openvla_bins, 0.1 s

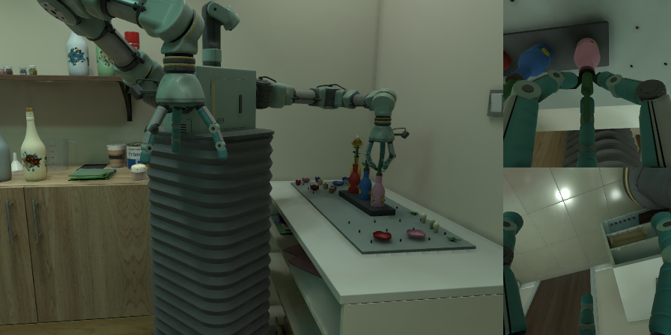R -136 -30 745, -1 98 19, 65 -14 74, 142, tips 0 -82 147, 71 41 147, -71 41 147. L 484 -10 1441, 0 98 19, 55 16 -82, 27, tips 0 22 147, 18 -11 146, -19 -11 146. Base. Camera 451, 1 -98 -19

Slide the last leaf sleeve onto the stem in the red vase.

128 128 128 128 128 128 255 128 128 128 128 128 128 128 128 128 128 121 127 128 128 128 49 128 128 128 128 128 128 128 128 128 128 128 128
